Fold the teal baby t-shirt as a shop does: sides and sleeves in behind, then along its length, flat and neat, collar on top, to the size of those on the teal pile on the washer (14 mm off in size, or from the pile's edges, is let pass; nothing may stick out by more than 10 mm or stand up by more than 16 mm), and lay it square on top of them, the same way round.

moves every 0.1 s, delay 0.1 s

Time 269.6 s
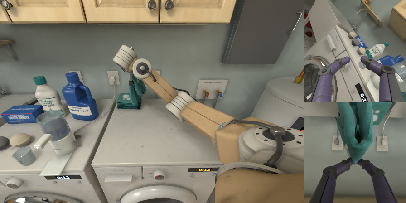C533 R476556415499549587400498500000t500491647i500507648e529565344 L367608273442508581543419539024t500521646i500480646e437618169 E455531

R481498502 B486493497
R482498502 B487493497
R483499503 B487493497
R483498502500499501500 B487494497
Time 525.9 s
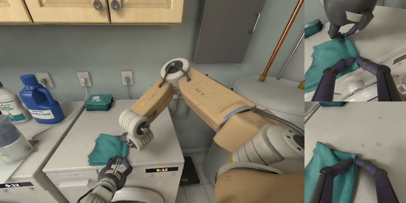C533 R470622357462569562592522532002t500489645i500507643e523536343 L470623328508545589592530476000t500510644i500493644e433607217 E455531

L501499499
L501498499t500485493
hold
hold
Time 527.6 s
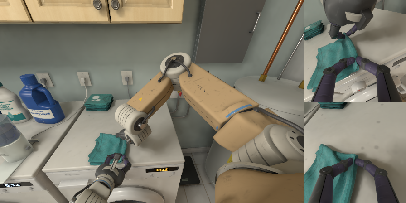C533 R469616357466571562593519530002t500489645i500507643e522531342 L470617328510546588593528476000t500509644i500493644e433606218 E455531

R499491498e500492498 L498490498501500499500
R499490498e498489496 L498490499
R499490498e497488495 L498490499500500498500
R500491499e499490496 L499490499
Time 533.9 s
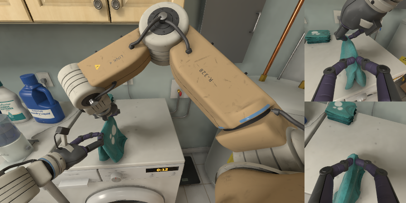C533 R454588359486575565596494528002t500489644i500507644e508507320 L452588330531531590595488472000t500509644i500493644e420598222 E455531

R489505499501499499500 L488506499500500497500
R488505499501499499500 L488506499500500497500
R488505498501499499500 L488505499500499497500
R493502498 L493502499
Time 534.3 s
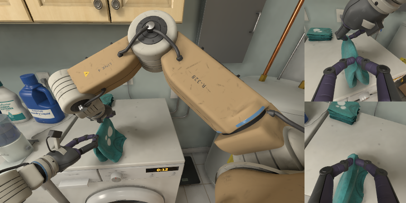C533 R448591359487574566596492528002t500489644i500507644e501511317 L445591330531530590595483473000t500509644i500493644e419599219 E455531

R498500499 L498500498
hold
hold
hold
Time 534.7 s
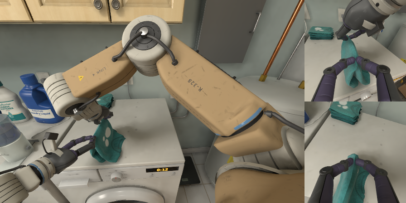C533 R447591359487574566595491529002t500489644i500507644e501512317 L444591330531530590595483473000t500509644i500493644e419599219 E455531

hold
L501498500
R502499500
hold
hold
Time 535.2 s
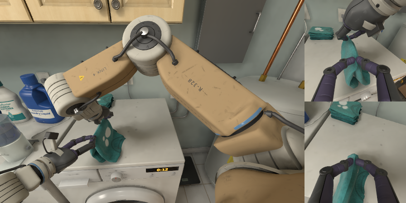C533 R447591359487574566595491529002t500489644i500507644e501512317 L444591330531530590595483473000t500509644i500493644e419599219 E455531

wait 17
B503503500
B511510500
L499499499 B520517500
B524521499
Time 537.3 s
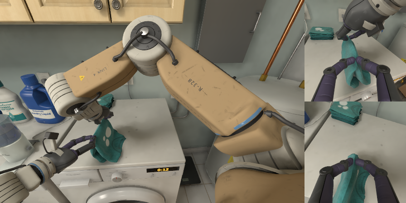C533 R446591359487574566595492529002t500489644i500507644e499512318 L444591330531530590595483473000t500509644i500493644e417599219 E455531

B522519499
B514513500
hold
hold
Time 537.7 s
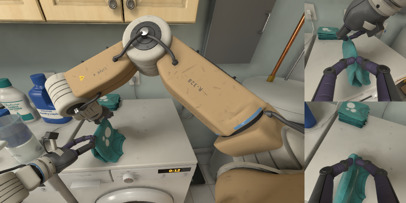C533 R448592359487574566595491529002t500489644i500507644e503511317 L445592330531530590595482473000t500509644i500493644e420599219 E455531

hold
hold
hold
hold
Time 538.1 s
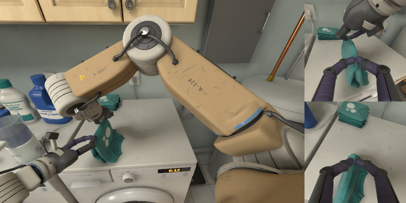C533 R447591359487574566595491529002t500489644i500507644e501512317 L444591330531530590595483473000t500509644i500493644e418599219 E455531

hold
hold
hold
hold
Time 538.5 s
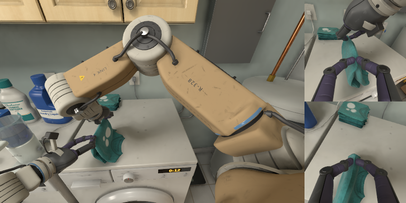C533 R447591359487574566595491529002t500489644i500507644e501512317 L444591330531530590595483473000t500509644i500493644e419599219 E455531

R502499499 L502498499 B501501500
R505499499 L504498499 B502502500
R507498499 L507499499 B504504500
R510498498 L510499498 B507506501
R512498498 L513499498 B509508501
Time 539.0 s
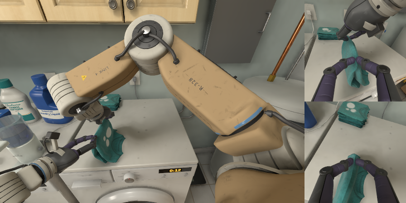C533 R449591359487574566595491529002t500489644i500507644e502511319 L446591330531530590595483473000t500509644i500493644e419600219 E455531

R514499499 L513499499 B510509501
R516498498 L515498498 B510510501
R517498498 L516498498 B511510501
R516498498500501500500 L516498498 B511509501
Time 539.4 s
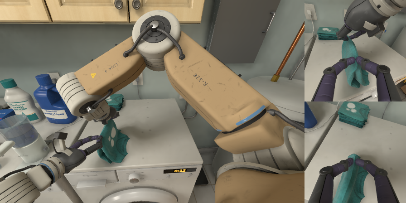C533 R454592359487574566595492529002t500489644i500507644e506509320 L451591330531530590595482473000t500509644i500493644e422601220 E455531

R515499499 L515499499 B510509501
R513499499 L514499498500501500500 B509509500
R511498498 L511498498 B508507500
R508498498 L508498498 B506505501
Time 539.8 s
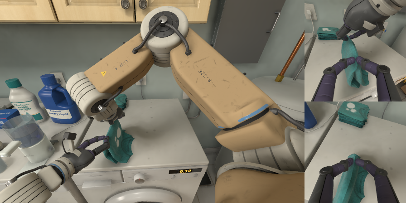C533 R460591359487574566596492528002t500489644i500507644e510507323 L458591329532530590594483472000t500509644i500493644e426602220 E455531

R505499499 B503503501
hold
hold
L501499499
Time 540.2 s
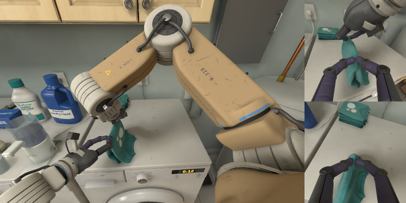C533 R462591359487574566596492528002t500489644i500507644e511507323 L459591329532530590594483472000t500509644i500493644e427602220 E455531

hold
hold
hold
R495500498 L495501498500499499500
R489502498501499499500 L489503498500499497500
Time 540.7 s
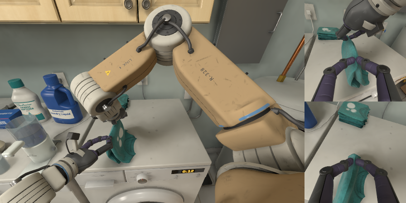C533 R462592359487574566596492528002t500489644i500507644e511507323 L459591329532530590594482472000t500509644i500493644e427602220 E455531

R486504498502499499500 L486505498499499496500
R487504498502499499500 L486505498499499496500
R487505498502499499500 L487505498500499496500
R488505498 L487505498500499497500
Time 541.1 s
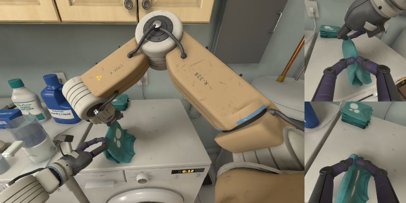C533 R456594359488573567595489529002t500489644i500507644e505511321 L454594329532529590594477474000t500509644i500493644e425603218 E455531

R488505498501499499500 L488506498499499497500
R488505498502498499500 L488506499499499497500
R488506498 L488507499500499497500
R489507498502498500500 L489506498500499497500
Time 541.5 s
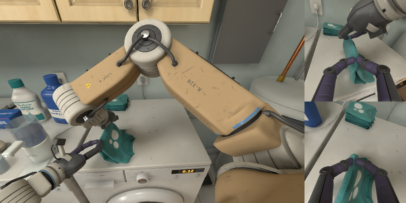C533 R451596358488572568595487530002t500489644i500507644e501514319 L449597329532529590593473475000t500509644i500493644e424604217 E455531

R490507498 L489507498500499497500
R490507498501499499500 L489508498
R490508498501499499500 L489508498500499498500
R490508498502498499500 L489509498500499497500
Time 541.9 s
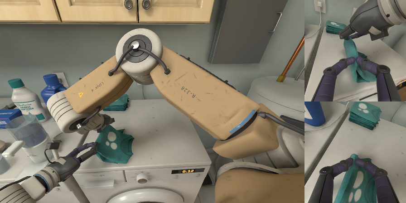C533 R447600358487571569594486531002t500489644i500507644e497518317 L444600329532527591592470476000t500509644i500493644e423605215 E455531

R490508498 L490509498500500497500
R490508498502498500500 L490509498500500497500
R491509498502498500500 L491508498500499497500
R492509498502498500500 L491509498499499497500
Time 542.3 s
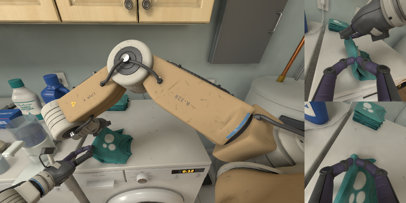C533 R441604358486569571593484533002t500489644i500507644e492523313 L439605329533526591591465477000t500509644i500493644e422605212 E455531

R492509498502498500500e491518497 L491509499
R492509498502498499500e493519499 L491510499500500498500
R493510498502498499500e493519498 L491510498500499497500
R493510498e493518497 L492510498500499497500
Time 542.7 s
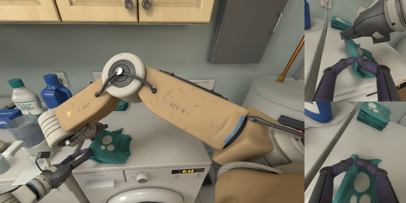C533 R438609357486568572592482535002t500489644i500507644e489530312 L435610328533525591590462478000t500509644i500493644e421606211 E455531

R496506498501499500500 L496506498
L500500499500500499500i500521489
L501499499
Lt500485493
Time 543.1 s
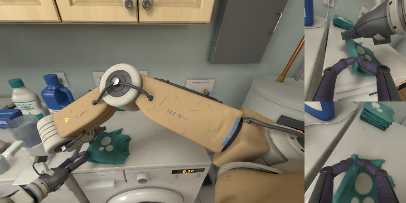C533 R436611357485567573591481536002t500489644i500507644e488532312 L433612328533525591589459479000t500509644i500493644e421606211 E455531

R501499500
R500501500 L500501500
R499503500 L498502500t500484492i500522488
R498503499501499500500i500479489e498511501 L498503499500500499500
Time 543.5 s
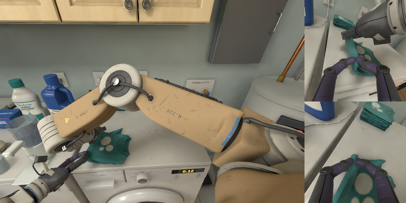C533 R436612357485567573591481536002t500489644i500507644e488533312 L433613328533525591589459479000t500509644i500493644e420606211 E455531

R498503499 L498503499
R498504500501499500500 L498504499499500499500
R498503500 L497503499499500499500
R498504499501499500500 L497503499500499499500
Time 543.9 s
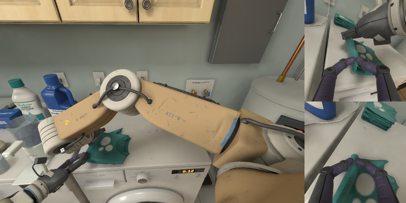C533 R434614358484566573591481537001t500489644i500507644e487536312 L431615328534525591588458479000t500509644i500493644e420605211 E455531

R498504499e500511501 L497503499500499499500
R498503500501499500500e499511501 L498504499500500499500
R499504500t500516492e499510500 L498504499500500498500
R498503500501499500500e498509499 L498503499
